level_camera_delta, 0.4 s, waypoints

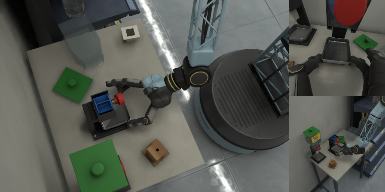R 18 1021 300, -77 57 -29, -40 -7 91, 83, tips 0 -55 176, 30 95 176, 0 51 178, -30 95 176. Camera 1075, 7 94 32, 100 -8 0

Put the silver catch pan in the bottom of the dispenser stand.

R495504499503499502485t500541491i500500500m500440479
